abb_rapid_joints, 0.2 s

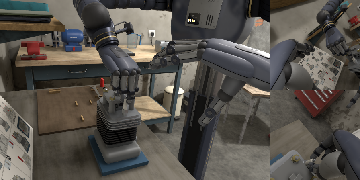R joints 86 28 -99 89 108 -44 -35, 528 10 1069, 0 5 -100, 9 100 5, 0, tips 14 37 124, 16 56 125, 6 44 71, -10 40 63, -21 39 57. L joints 51 36 -27 63 120 -87 -75, 594 195 1167, 3 -65 -76, -4 76 -65, 96, tips 15 12 123, 21 -106 124, 4 -107 125, -13 -107 121, -28 -103 103. Torso joints 843. Base. Camera 895 335 1286, -73 -58 -36, -65 76 7
T_ROB_R: MoveAbsJ [85.7,27.9,-98.5,88.5,108.4,-44.3,-34.7], vmax, fine, tool0;
T_ROB_R: g_MoveTo 0.0;
T_ROB_R: Set_thumb [14.1,36.9,124.2];
T_ROB_R: Set_index [16.2,56.4,125.4];
T_ROB_R: Set_middle [6.5,43.7,71.4];
T_ROB_R: Set_ring [-9.6,40.3,62.8];
T_ROB_R: Set_little [-20.7,39.0,56.8];
T_ROB_L: MoveAbsJ [51.2,35.5,-26.8,63.4,120.3,-86.7,-74.6], vmax, fine, tool0;
T_ROB_L: g_MoveTo 96.0;
T_ROB_L: Set_thumb [15.3,12.4,122.9];
T_ROB_L: Set_index [21.3,-105.8,124.2];
T_ROB_L: Set_middle [4.4,-106.6,125.0];
T_ROB_L: Set_ring [-12.6,-106.9,121.5];
T_ROB_L: Set_little [-27.9,-103.0,103.0];
Set_torso [842.7];
Set_base [0.0,0.0,0.0];

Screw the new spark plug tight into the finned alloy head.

T_ROB_R: MoveAbsJ [96.2,28.2,-112.3,96.2,98.7,-30.1,-7.2], vmax, fine, tool0;
T_ROB_R: Set_thumb [17.1,47.9,121.2];
T_ROB_R: Set_index [17.9,44.8,121.8];
T_ROB_R: Set_middle [6.4,43.7,69.0];
T_ROB_R: Set_ring [-9.6,40.3,60.5];
T_ROB_R: Set_little [-20.1,40.1,54.4];
T_ROB_L: MoveAbsJ [51.6,35.6,-26.9,63.5,120.3,-86.7,-74.1], vmax, fine, tool0;
T_ROB_L: Set_thumb [15.8,11.6,123.5];
T_ROB_L: Set_index [21.3,-106.0,124.3];
T_ROB_L: Set_middle [3.9,-106.0,125.4];
T_ROB_L: Set_little [-28.1,-104.7,102.5];
Set_torso [837.3];
Set_base [-0.1,0.0,0.0];
